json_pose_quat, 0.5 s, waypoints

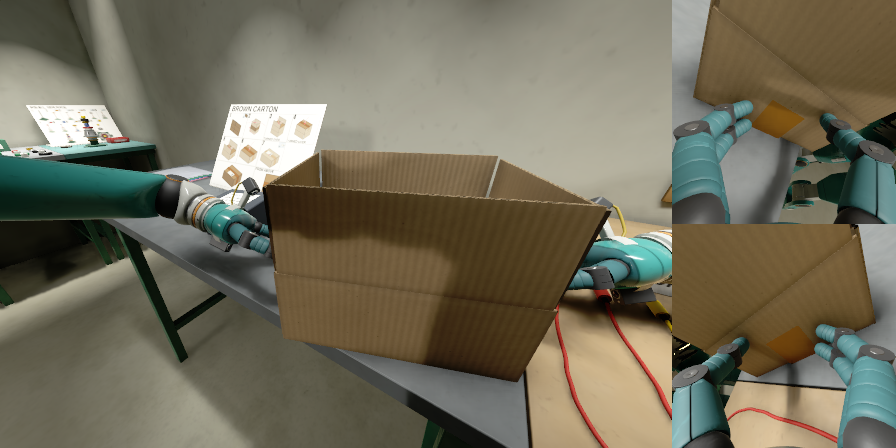R 482 -156 59, -13 95 -27, 84 -4 -55, 74, tips 0 -48 145, 12 43 146, -12 43 147. L 481 147 56, -13 -95 -28, -83 -5 55, 76, tips 0 49 145, 12 -42 146, -12 -45 146. Base. Head 12 27. Camera 197 19 261, 87 19 -45, 21 -98 0
{"right": {"position": [0.482, -0.156, 0.059], "rotation": [0.552, -0.679, -0.418, -0.241], "gripper": 0.074, "thumb": [0.000, -0.048, 0.145], "index": [0.012, 0.043, 0.146], "middle": [-0.012, 0.043, 0.147]}, "left": {"position": [0.481, 0.147, 0.056], "rotation": [0.549, 0.684, -0.417, 0.238], "gripper": 0.076, "thumb": [0.000, 0.049, 0.145], "index": [0.012, -0.042, 0.146], "middle": [-0.012, -0.045, 0.146]}, "base": [0.000, 0.000, 0.000], "head": [0.211, 0.465]}

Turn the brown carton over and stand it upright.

{"right": {"position": [0.480, -0.149, 0.055], "rotation": [0.548, -0.682, -0.422, -0.239], "gripper": 0.072, "thumb": [0.000, -0.045, 0.146], "index": [0.012, 0.045, 0.147], "middle": [-0.012, 0.044, 0.147]}, "left": {"position": [0.478, 0.140, 0.053], "rotation": [0.549, 0.684, -0.421, 0.233], "thumb": [0.000, 0.045, 0.145], "index": [0.012, -0.050, 0.148], "middle": [-0.012, -0.047, 0.146]}}
